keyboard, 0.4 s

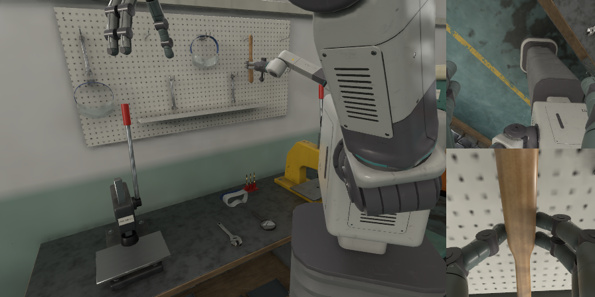R 170 -27 1516, -47 -14 87, -88 0 -48, 24, tips 0 -20 144, 12 20 146, -12 20 146. L -131 -44 456, 0 100 0, 30 0 96, 126, tips 0 75 145, 12 -74 147, -12 -74 147. Camera 781, -2 31 95, 100 5 0

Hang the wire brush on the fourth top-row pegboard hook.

R> a2 w5 x15
